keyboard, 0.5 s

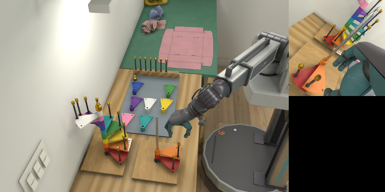R 105 950 807, 2 100 -7, -98 3 21, 48, tips 15 16 122, 23 79 123, 6 79 123, -8 31 78, -18 31 69. Base. Camera 1966, -3 67 74, 100 4 0

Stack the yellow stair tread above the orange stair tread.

> a19 f12 w98 k7 q19 x1
